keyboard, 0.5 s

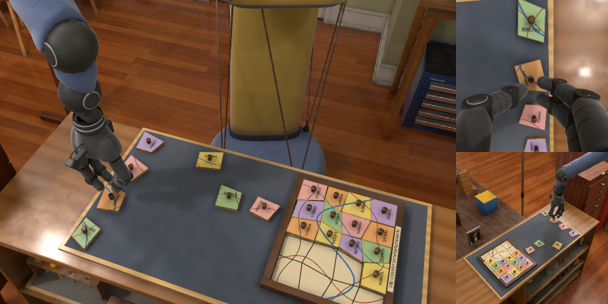R -271 779 620, 0 100 0, -89 0 46, 13, tips 0 -18 176, 15 17 178, -15 17 178. Base. Camera 1646, 0 74 68, 100 0 0

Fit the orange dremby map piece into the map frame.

> d1 f24 s2 x1
